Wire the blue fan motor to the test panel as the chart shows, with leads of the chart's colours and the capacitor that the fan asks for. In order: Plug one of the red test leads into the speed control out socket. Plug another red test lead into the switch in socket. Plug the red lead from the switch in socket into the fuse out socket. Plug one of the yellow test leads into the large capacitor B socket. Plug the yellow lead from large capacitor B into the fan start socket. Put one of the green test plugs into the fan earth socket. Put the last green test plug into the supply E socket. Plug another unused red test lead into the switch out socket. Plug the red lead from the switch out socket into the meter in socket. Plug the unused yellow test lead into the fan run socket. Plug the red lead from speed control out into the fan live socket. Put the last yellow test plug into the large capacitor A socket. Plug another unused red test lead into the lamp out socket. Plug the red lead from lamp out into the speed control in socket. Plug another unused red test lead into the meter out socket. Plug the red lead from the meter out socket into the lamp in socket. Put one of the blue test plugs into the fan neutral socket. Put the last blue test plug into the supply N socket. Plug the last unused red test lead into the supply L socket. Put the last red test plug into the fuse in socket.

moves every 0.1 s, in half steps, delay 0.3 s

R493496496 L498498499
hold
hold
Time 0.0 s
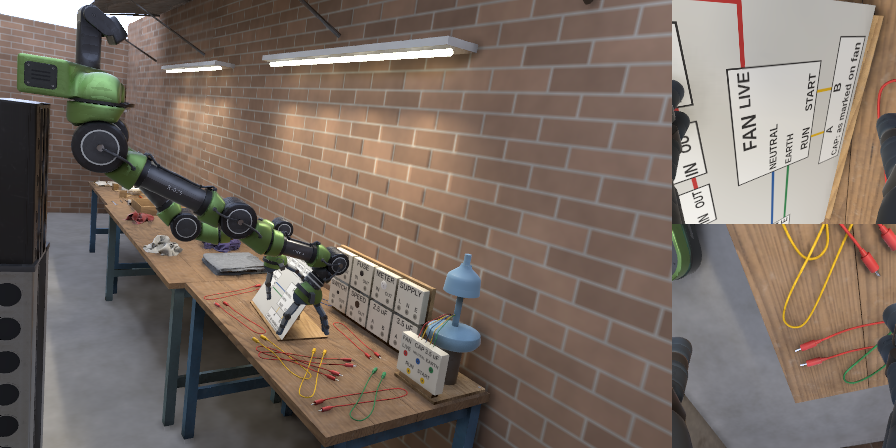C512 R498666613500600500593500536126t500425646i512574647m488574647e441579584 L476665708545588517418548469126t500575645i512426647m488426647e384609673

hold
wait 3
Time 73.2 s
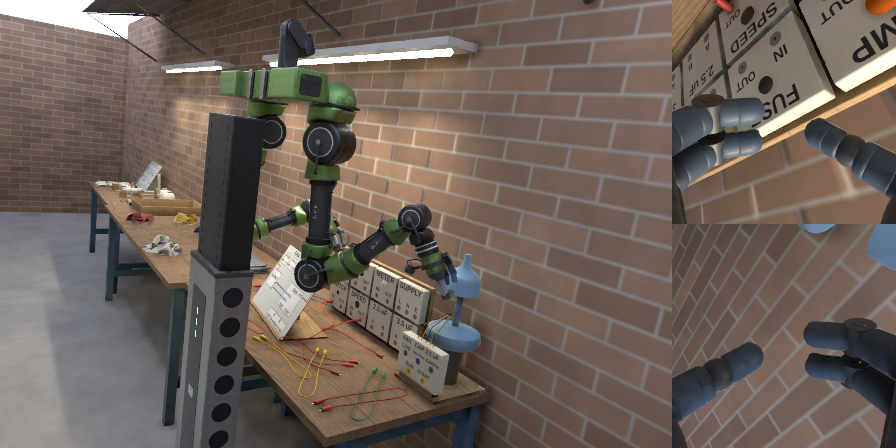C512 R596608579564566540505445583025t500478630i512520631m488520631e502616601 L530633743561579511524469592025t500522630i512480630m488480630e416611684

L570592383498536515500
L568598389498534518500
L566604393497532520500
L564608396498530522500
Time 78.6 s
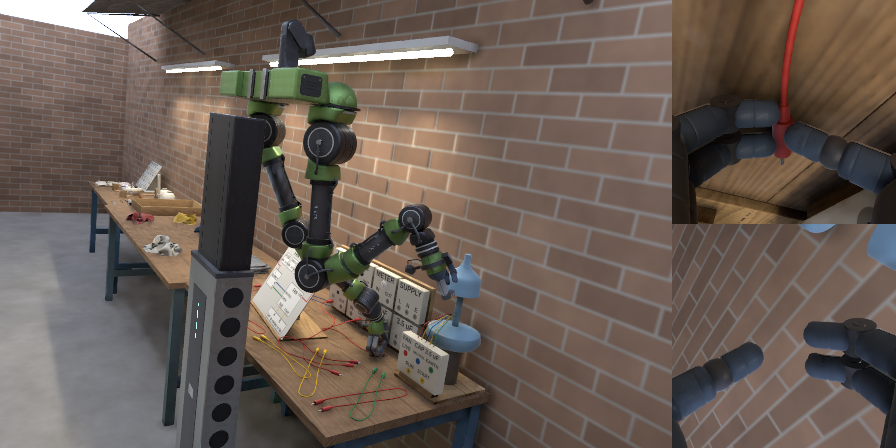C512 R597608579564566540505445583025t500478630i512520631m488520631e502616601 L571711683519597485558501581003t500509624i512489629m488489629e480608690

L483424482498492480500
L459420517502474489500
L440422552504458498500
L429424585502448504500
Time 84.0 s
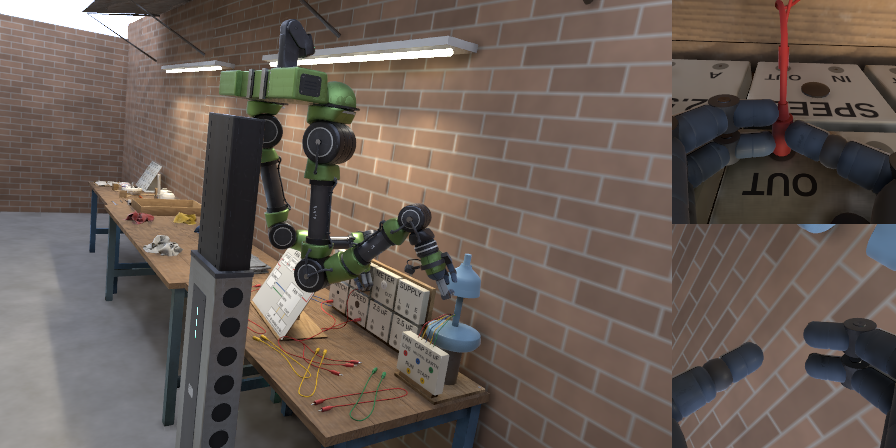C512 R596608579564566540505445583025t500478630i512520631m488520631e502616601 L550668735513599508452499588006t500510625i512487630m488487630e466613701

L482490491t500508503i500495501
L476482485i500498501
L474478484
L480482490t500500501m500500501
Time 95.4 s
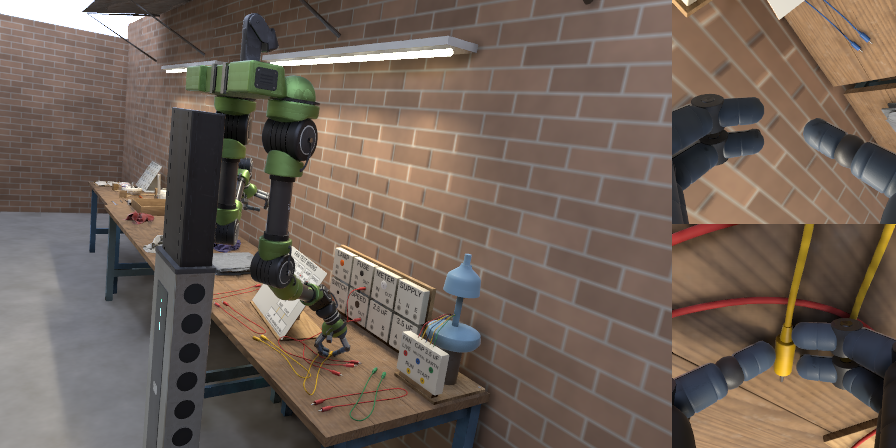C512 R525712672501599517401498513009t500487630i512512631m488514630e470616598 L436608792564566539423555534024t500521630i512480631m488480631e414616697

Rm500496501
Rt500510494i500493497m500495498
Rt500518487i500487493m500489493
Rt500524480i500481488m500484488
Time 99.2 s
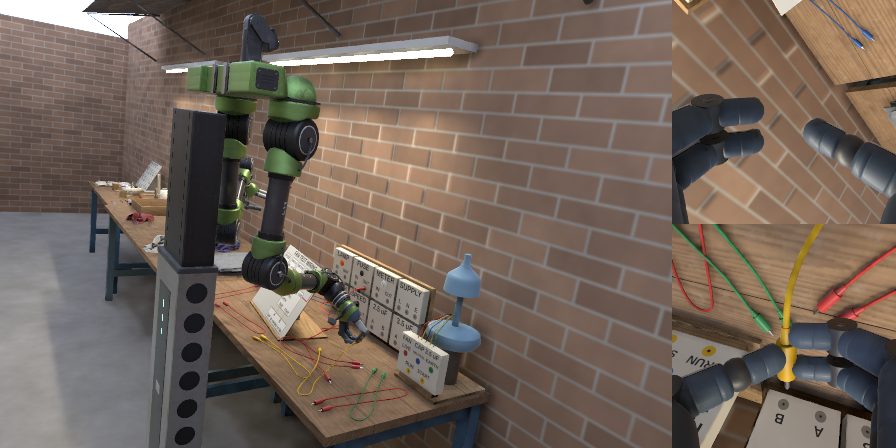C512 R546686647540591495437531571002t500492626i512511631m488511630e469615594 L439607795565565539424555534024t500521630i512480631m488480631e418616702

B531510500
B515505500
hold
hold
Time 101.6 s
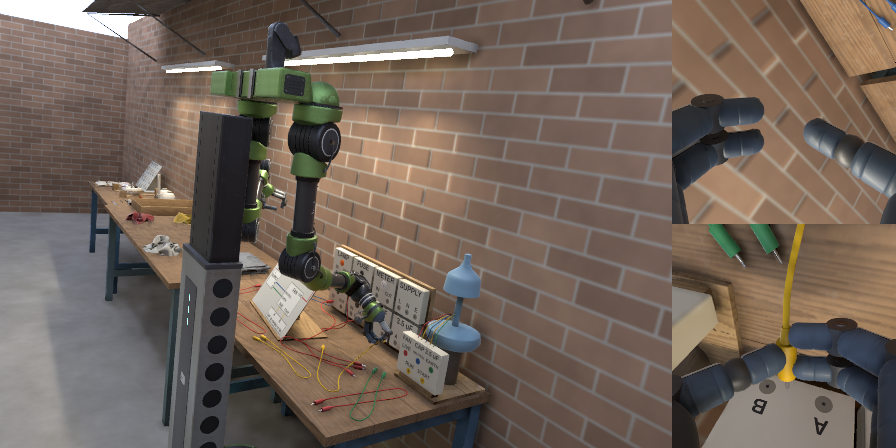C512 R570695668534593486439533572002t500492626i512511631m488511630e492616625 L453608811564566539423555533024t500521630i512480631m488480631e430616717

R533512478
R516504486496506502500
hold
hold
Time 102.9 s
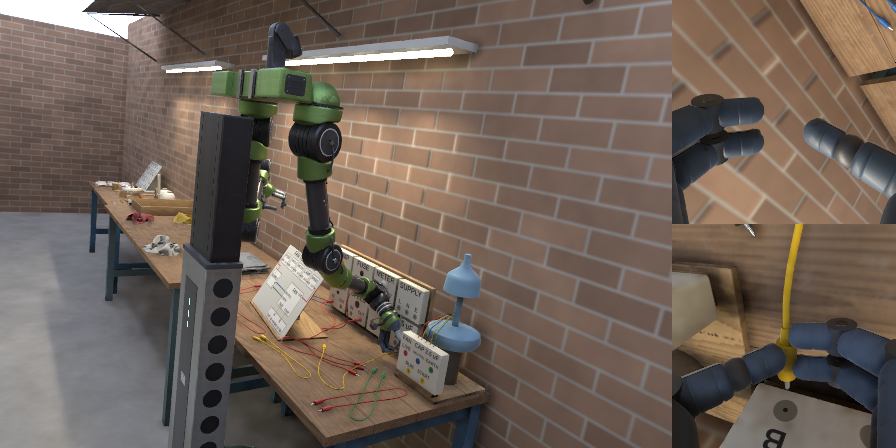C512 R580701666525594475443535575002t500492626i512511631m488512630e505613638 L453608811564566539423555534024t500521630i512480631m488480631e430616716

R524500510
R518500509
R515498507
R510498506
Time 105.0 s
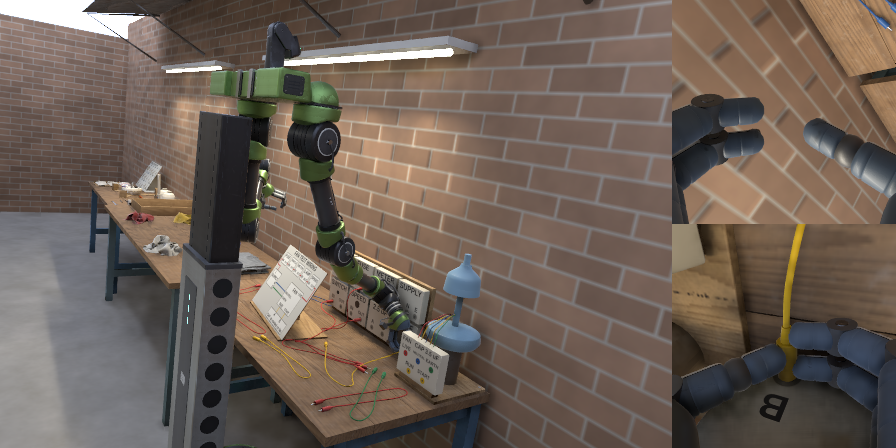C512 R590701672526594476443535575002t500492625i512511631m488512630e515608647 L452608811564566539423555534024t500521630i512480631m488480631e430616716

R498498496t500490503i500508501m500507501
R490494494t500497501i500503500m500503500
R482490491
R476484490i500499500
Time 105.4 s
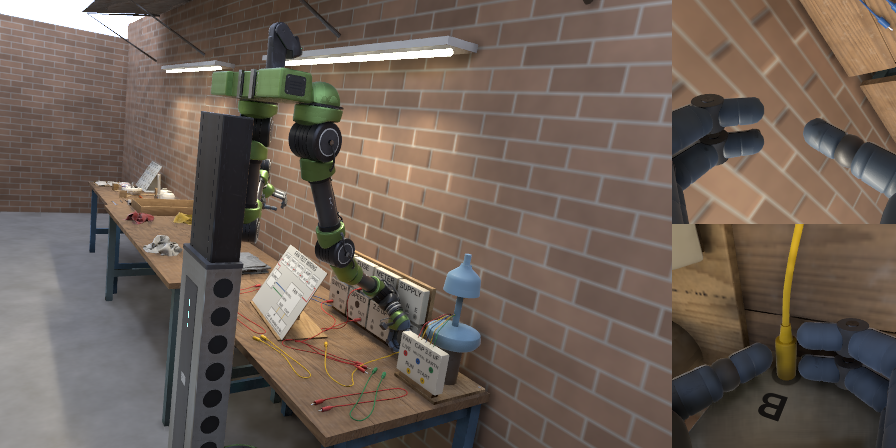C512 R590702672526594476443535575022t500480629i512519630m488519630e514608646 L453608811564566539423555533024t500521630i512480631m488480631e430616716

R473480490
R481484493
hold
R497496498m500499500
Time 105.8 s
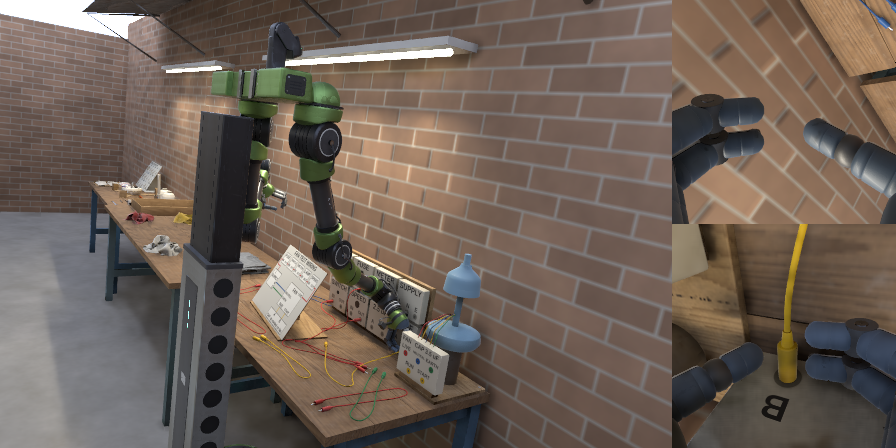C512 R587700671526594477443535575025t500479630i512521630m488521630e510610643 L453608811564566539423555533024t500521630i512480631m488480631e430616716

hold
hold
hold
hold
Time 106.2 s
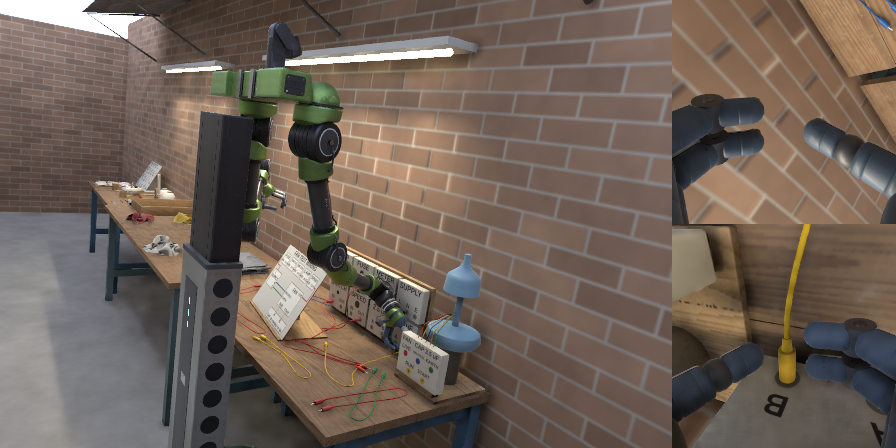C512 R586699670526594477443535575025t500479630i512520631m488520630e509611641 L453608811564566539423555533024t500521630i512480631m488480631e430616716

hold
R500500496
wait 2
R499498497
hold
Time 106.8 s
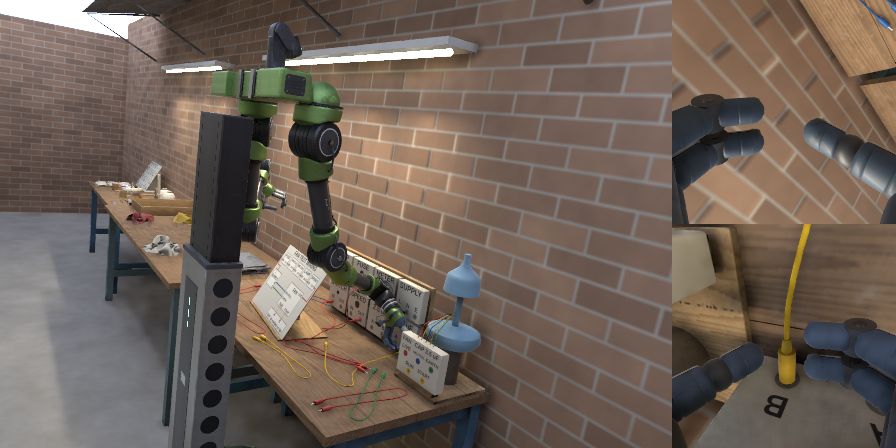C512 R586699670526594476443535575024t500479630i512520631m488520630e509611641 L453608811564566539423555533024t500521630i512480631m488480631e430616716

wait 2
R494490501505500496500
R487480502510498492500
R474466505515492488500
R456456506520486487500
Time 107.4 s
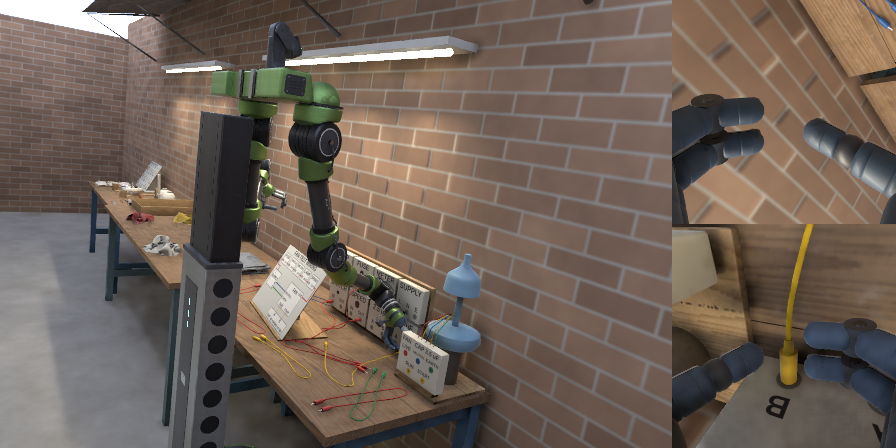C512 R586698670526594477444534575024t500479630i512520631m488520630e508611641 L453608811564566539423555533024t500521630i512480631m488480631e430616716

R429452512523478489500
R401454519523468493500
R374464528520456498500
R359472535516446505500
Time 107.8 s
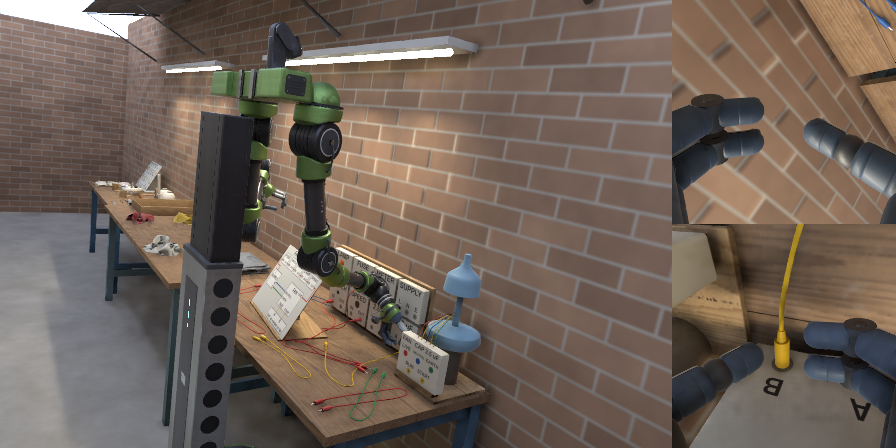C512 R580692672534593488441531575024t500479630i512520631m488520630e497615630 L453608811564566539423555533024t500521630i512480631m488480631e430616716

R349480536514438511500
R344484535511432516500
R342492532510426522500
R343500533508420526500
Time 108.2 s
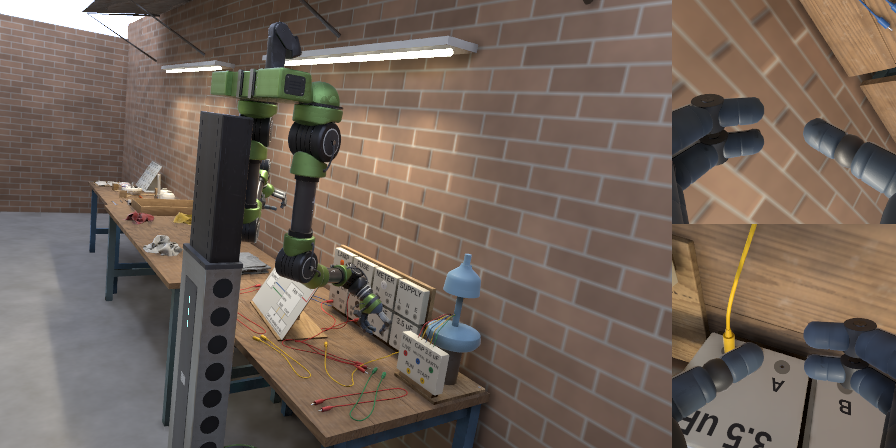C512 R558687678533594507422523558024t500479630i512520631m488520630e484616612 L453608811564566539423555533024t500521630i512480631m488480631e430616716

R354524542504420528500
R372550550498426527500
R409568545494446522500
R448572531489468517500
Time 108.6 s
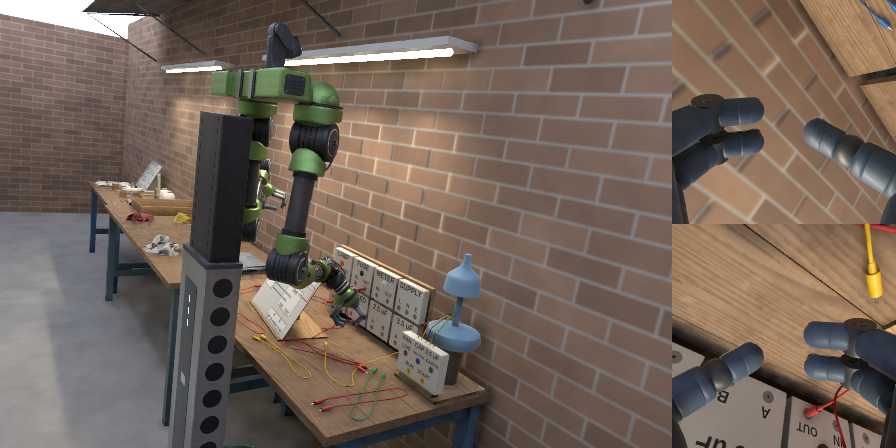C512 R532687684515597521403511521024t500479630i512520631m488520630e480613596 L453608811564566539423555534024t500521630i512480631m488480631e430616716

R479554515
R492530505494494506500
hold
hold
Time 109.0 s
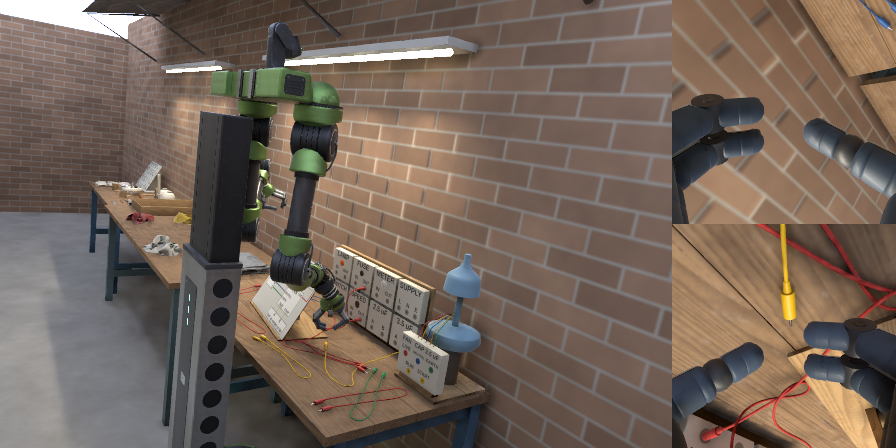C512 R520697690500598518400501497024t500479630i512520631m488520630e483614600 L453608811564566539423555533024t500521630i512480631m488480631e430616716

hold
hold
R501514498501502498500t500502499i500499500m500499500
R501528498t500508496i500494498m500495498
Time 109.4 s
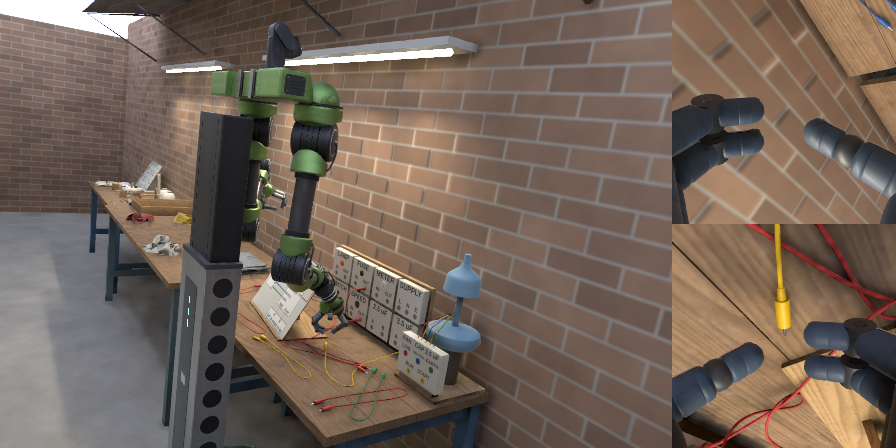C512 R520699690499599517400500496024t500479630i512520631m488520630e484614601 L453608811564566539423555534024t500521630i512480631m488480631e430616716

R501540498501504498500t500502499i500498499m500499500
R501544498t500508496i500494497m500494498
R499540497t500499502i500500501m500500501
R499536497t500503500i500497500m500498500
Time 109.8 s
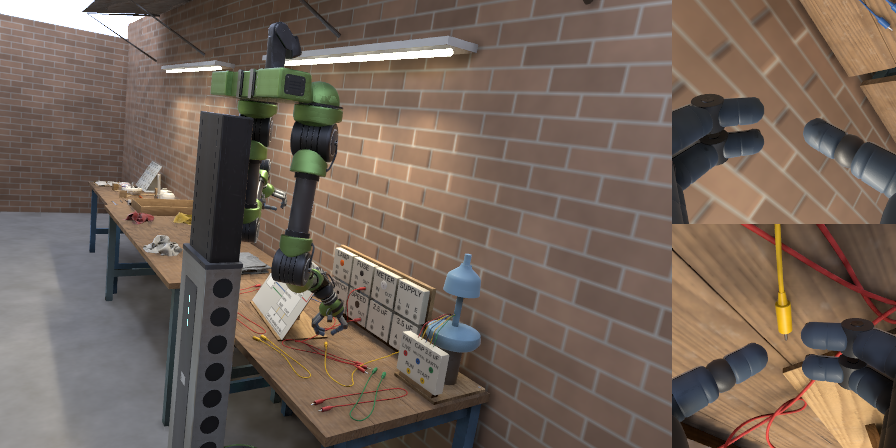C512 R520702690500598518400500497016t500483627i512517629m488517629e484614602 L453608811564566539423555533024t500521630i512480631m488480631e430616716

R499530497t500497503i500501502m500502502
R498528499i500501501
R498526499m500501501
R498524499
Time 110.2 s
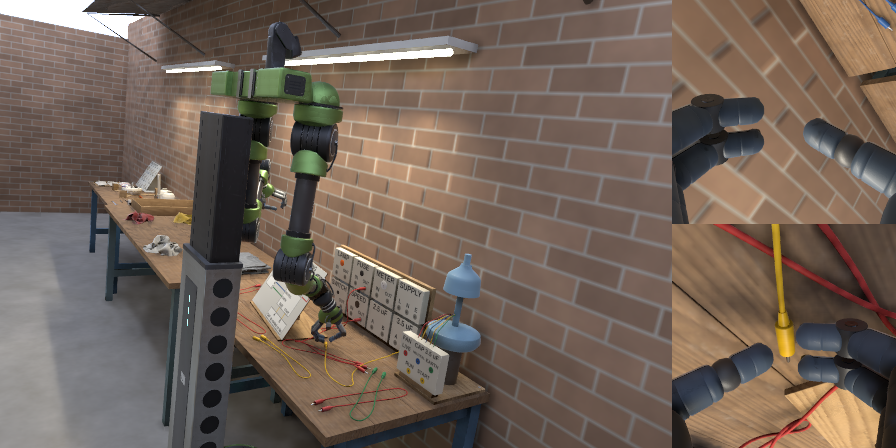C512 R521709690500598518400501498013t500485628i512515630m488516630e485615605 L453608811564566539423555533024t500521630i512480631m488480631e430616716

Rt500499500
hold
hold
Ri500501501
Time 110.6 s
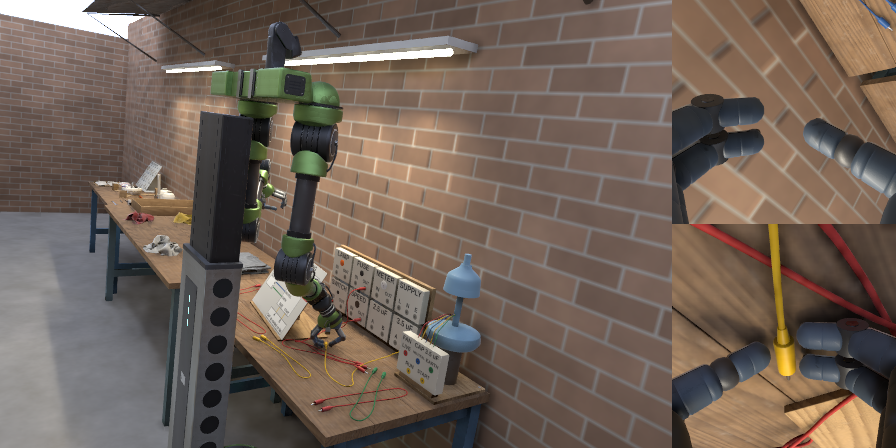C512 R520713690500598518400501498016t500483629i512516630m488517631e485615607 L453608811564566539423555533024t500521630i512480631m488480631e430616716

Rt500499501
hold
Rt500504501i500496501m500495500
hold
Rt500505500i500496501m500495500
R499504497t500505500i500495500m500495500
Rt500499500i500498500m500499500
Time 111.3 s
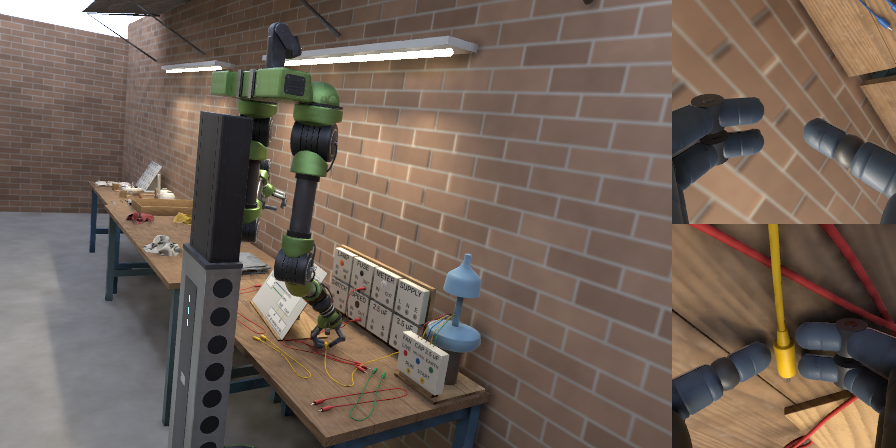C512 R520713690500598518400501498011t500485629i512514630m488513631e485615607 L453608811564566539423555533024t500521630i512480631m488480631e430616716

Rt500508495i500494497m500493496
Rt500517487i500488492m500487491
Rt500522481i500483489m500482488
Rt500520484i500483490
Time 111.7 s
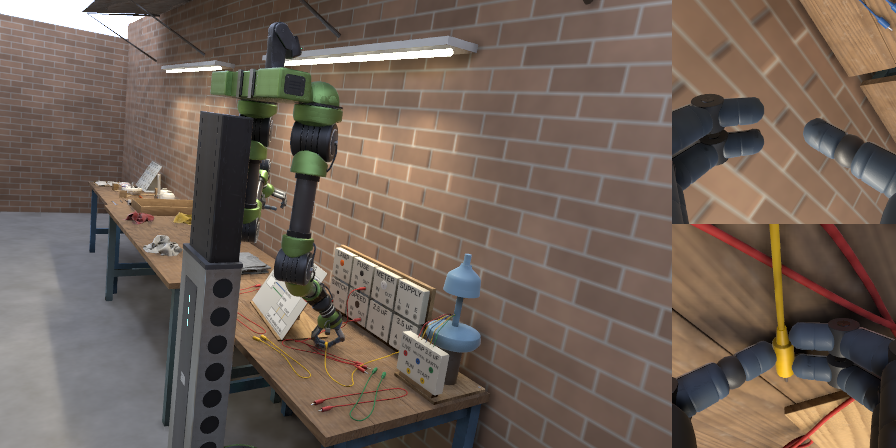C512 R520713690500598518400501498007t500487629i512512630m488511631e485615607 L453608811564566539423555534024t500521630i512480631m488480631e430616716

Rt500518487
hold
hold
R500498496
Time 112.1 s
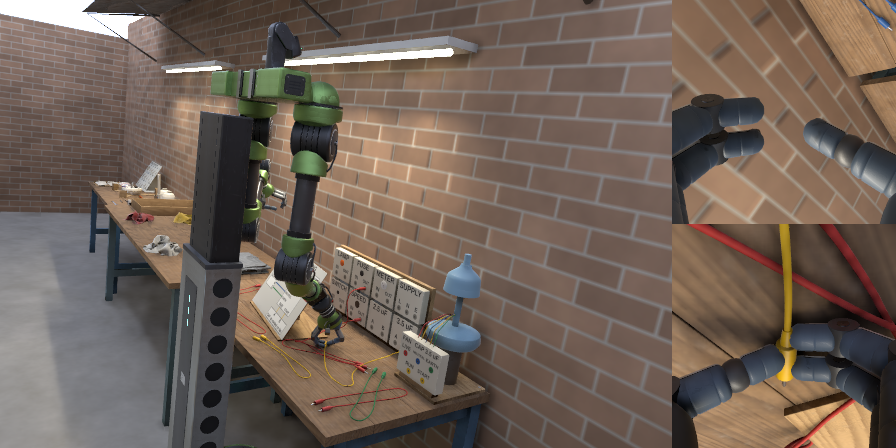C512 R520713690500598518400500498002t500492625i512511629m488511630e485615607 L453608811564566539423555533024t500521630i512480631m488480631e430616716

R501492498
R501484498
R501472498t500515490i500485492m500485491
R512448496508504498500t500512493i500487494m500487493
R526426492515510495500
R548412480519518493500i500487493
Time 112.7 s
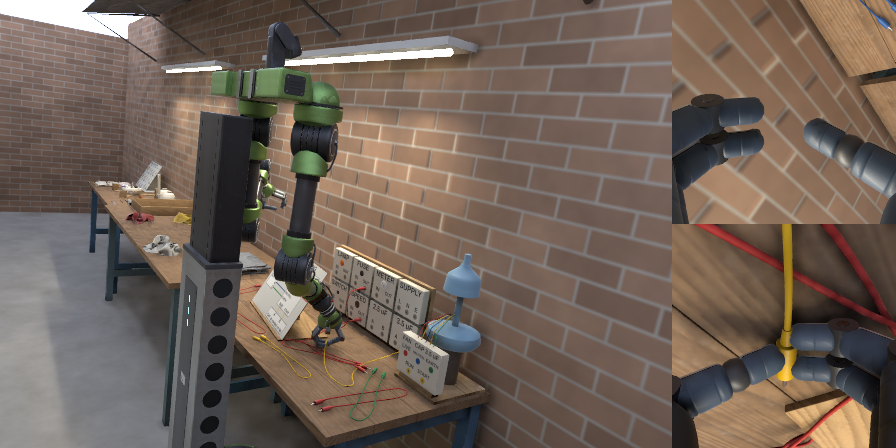C512 R521711690500598518400501498002t500492625i512512630m488511630e485615606 L453608811564566539423555533024t500521630i512480631m488480631e430616716

R565408463519526493500
R580416443514532492500t500515490i500485491m500485491
R582428428509534494500t500517488i500483490m500483490
R553440410503528495500t500518486i500482488m500482488
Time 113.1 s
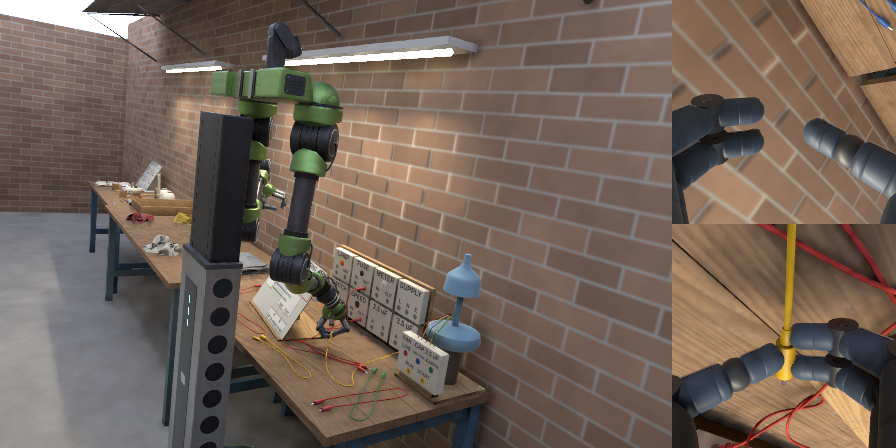C512 R527698688505596526400503506002t500491626i512511630m488510631e481613598 L453608811564566539423555534024t500521630i512480631m488480631e430616716

R512450397497516498500
R460462398490498501500
R424474410487482502500
R414486433486474503500
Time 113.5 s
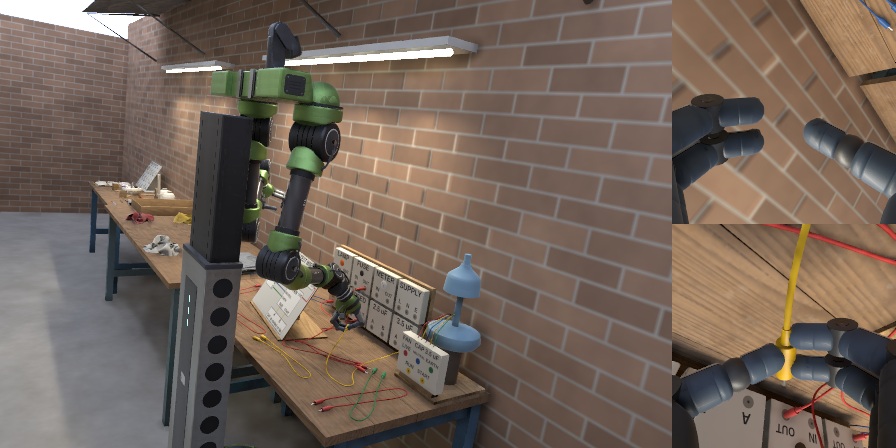C512 R537687674511595528403505522002t500492626i512511630m488510631e472610592 L453608811564566539423555534024t500521630i512480631m488480631e430616716

R426492452489474503500t500516489i500484491m500484490
R455496474493482503500t500513492i500487493m500487492
R477498488
hold
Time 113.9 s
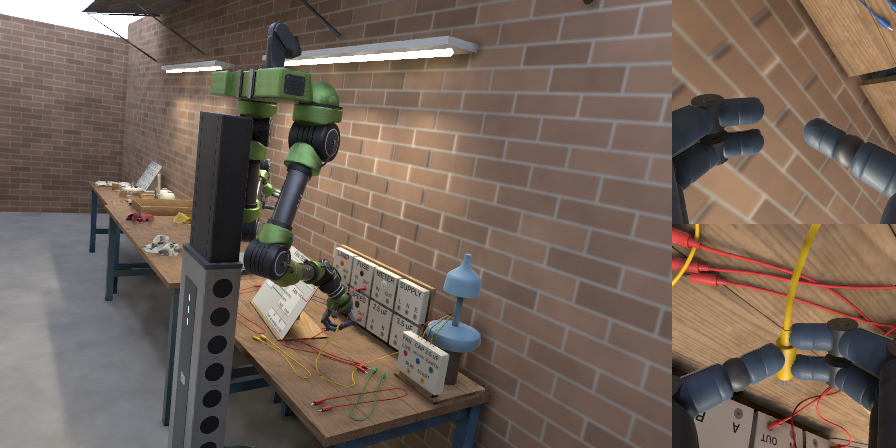C512 R525684662507597522401505511002t500492626i512511630m488510631e468604578 L452608811564566539423555534024t500521630i512480631m488480631e430616716

hold
hold
hold
hold
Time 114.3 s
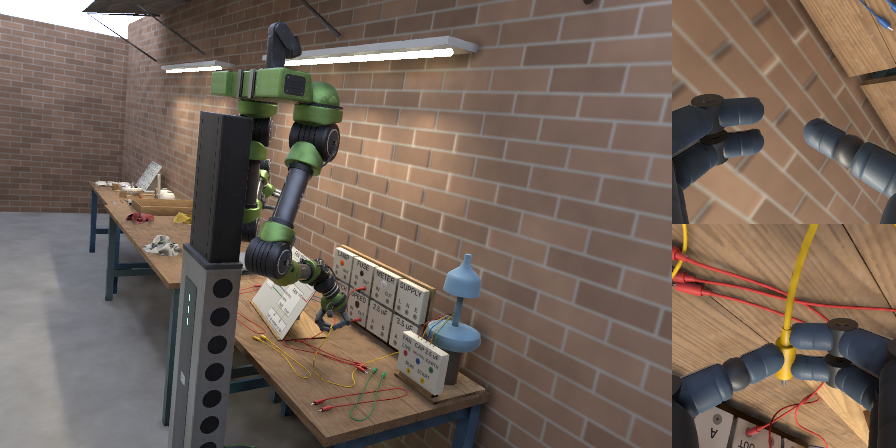C512 R522684660506598521400504507002t500491626i512511631m488510631e469602575 L453608811564566539423555534024t500521630i512480631m488480631e430616716

hold
R500502500
hold
R499500502
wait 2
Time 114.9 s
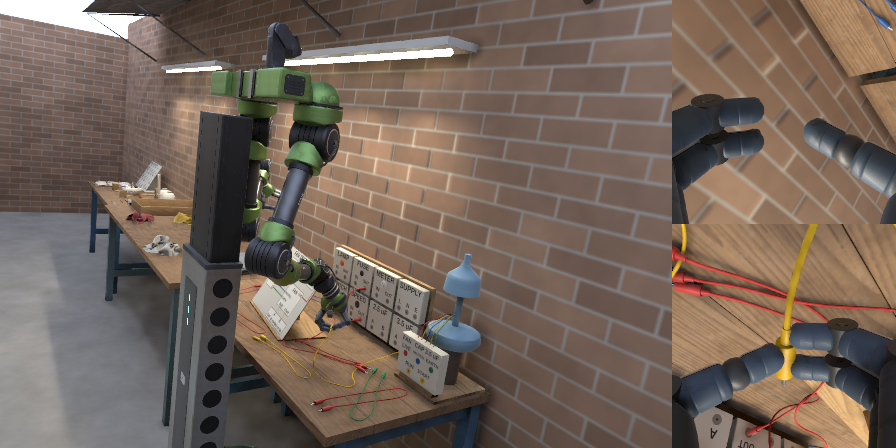C512 R522684660506598521400504507002t500491626i512511631m488510631e469602575 L453608811564566539423555534024t500521630i512480631m488480631e430616716

hold
B499499500
B492494500
R501500498 B481484500
B470475500
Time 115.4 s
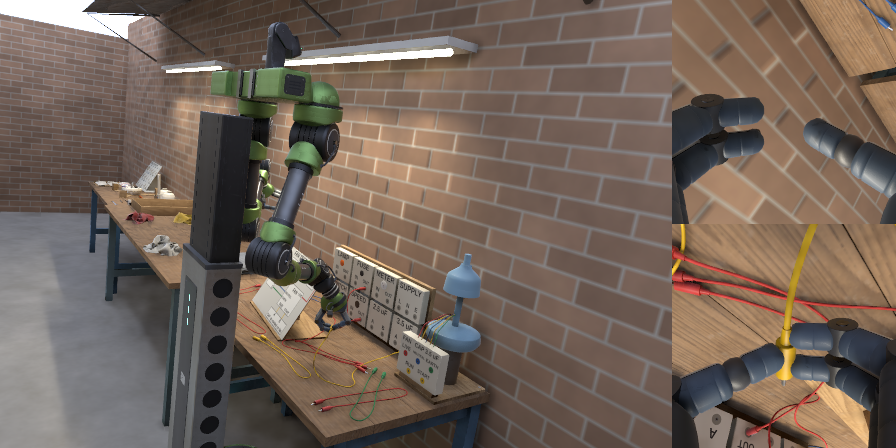C512 R522684661506598521400504507002t500491626i512511631m488510631e469602575 L453608811564566539423555534024t500521630i512480631m488480631e430616716

B464470500
B465472500
B473478500
B487489500
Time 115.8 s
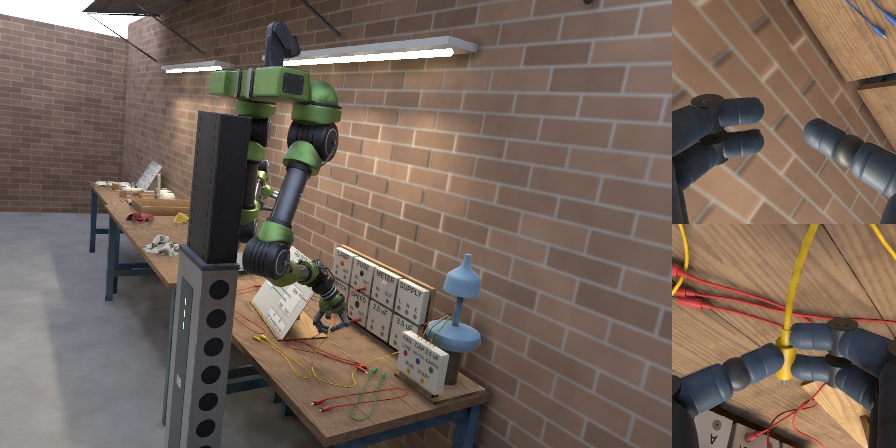C512 R519684651505598520400504507002t500491626i512511631m488510631e464602562 L449609802564566538423555533024t500521630i512480631m488480631e426616703

hold
hold
hold
hold
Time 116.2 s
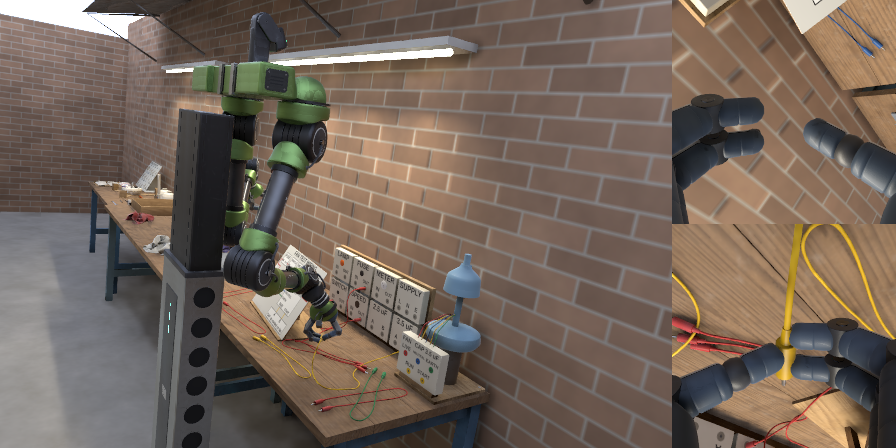C512 R514683636506597522400505507002t500491626i512511631m488510631e461603553 L444606785565565540424555534024t500521630i512480631m488480631e423616695

hold
hold
hold
hold
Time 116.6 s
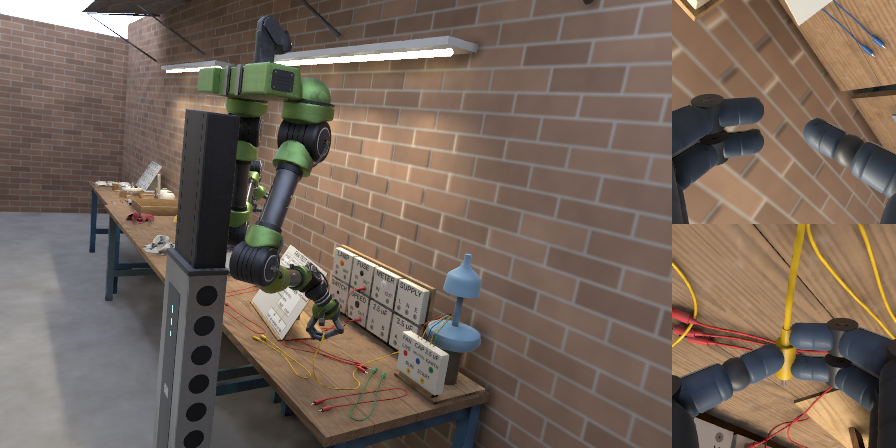C512 R515684641505598520400504507002t500491626i512511631m488510631e462602554 L446609791564566538423555533024t500521630i512480631m488480631e423616695

hold
hold
hold
hold
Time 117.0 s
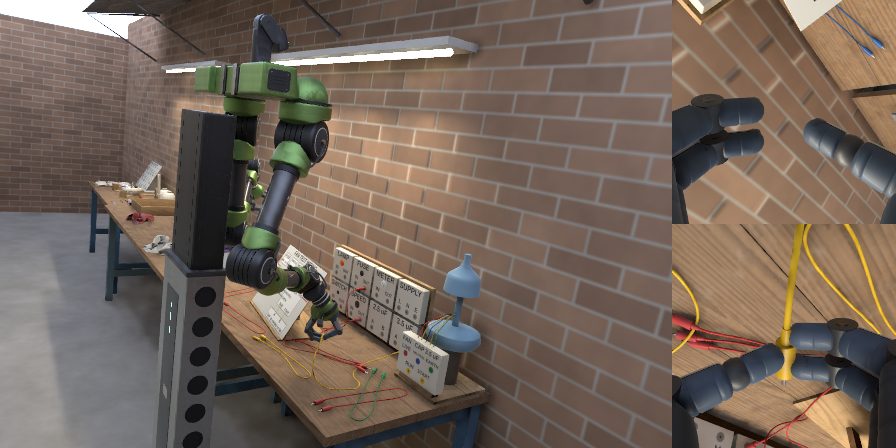C512 R515684638506598521400504507002t500491626i512511631m488510631e461602553 L445608788564566539423555534024t500521630i512480631m488480631e423616695

R502498471497508501500
R509496444496518502500
R517496416493530503500
R522496403493540503500
